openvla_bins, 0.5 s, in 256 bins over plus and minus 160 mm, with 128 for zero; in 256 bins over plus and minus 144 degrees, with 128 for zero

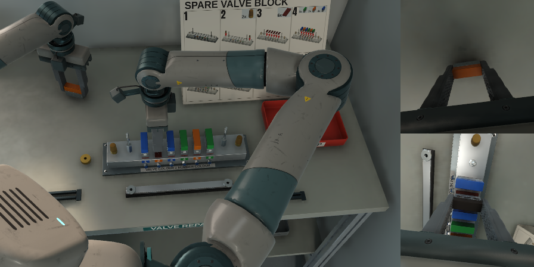R -110 9 1140, -6 55 83, -11 -83 55, 53. L -365 -131 1293, -5 56 83, 97 23 -9, 53. Base. Camera 1854, 5 -56 -83

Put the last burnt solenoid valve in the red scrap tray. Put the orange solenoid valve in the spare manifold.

187 90 104 128 128 128 88 188 143 68 130 112 105 87 128 128 128
